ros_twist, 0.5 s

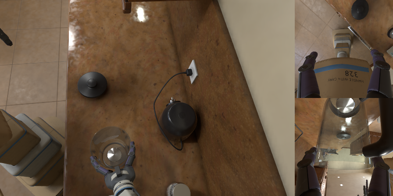R 251 -512 224, 42 69 -59, -85 52 0, 126, tips 0 -73 146, 0 71 147. L 283 -36 463, 0 0 -100, 0 -100 0, 126, tips 0 75 146, 0 -74 147. Camera 198 -628 969, 36 18 -91, 61 -79 8

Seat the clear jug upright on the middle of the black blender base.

right_twist: {linear: {x: 0.121, y: -0.046, z: 0.169}, angular: {x: 0.01, y: -0.02, z: -0.62}}
right_gripper: {position: 0.113}
right_thumb: {thumb_x: 0.000, thumb_y: 0.000, thumb_z: 0.000}
right_index: {index_x: 0.000, index_y: 0.000, index_z: 0.000}
left_twist: {linear: {x: -0.001, y: 0.000, z: 0.000}, angular: {x: 0.00, y: 0.00, z: 0.00}}
left_gripper: {position: 0.126}
left_thumb: {thumb_x: 0.000, thumb_y: 0.000, thumb_z: 0.000}
left_index: {index_x: 0.000, index_y: 0.000, index_z: 0.000}
